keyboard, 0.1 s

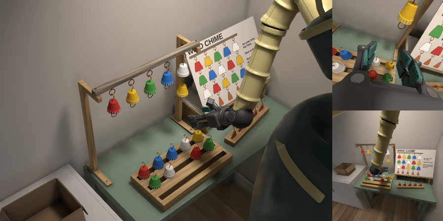R 137 1182 1318, -55 57 61, 74 0 67, 63. Camera 1403, 0 66 75, 100 -1 0

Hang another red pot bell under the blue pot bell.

> d6 f14 s16
